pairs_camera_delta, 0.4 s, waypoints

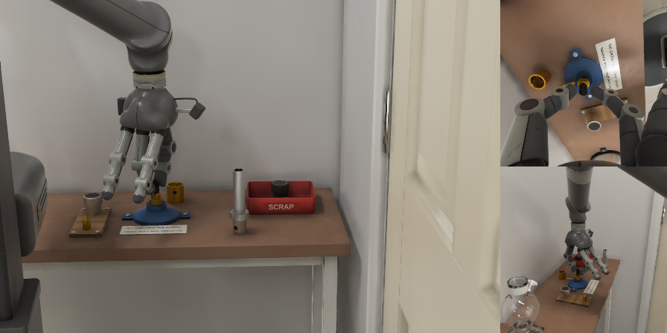R -178 24 1544, 1 95 31, -33 30 -90, 23, tips 0 -24 176, 30 125 157, 0 22 178, -30 124 157. Camera 570, -1 -95 -31

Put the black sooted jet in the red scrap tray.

position x=+0 y=+0 z=+1 rotation rx=+0.7 ry=+45.7 rz=+14.7 grip=-9 thumb thumb_x=+0 thumb_y=+5 thumb_z=+0 index index_x=+0 index_y=+0 index_z=+0 middle middle_x=+0 middle_y=-5 middle_z=+0 ring ring_x=+0 ring_y=+0 ring_z=+0
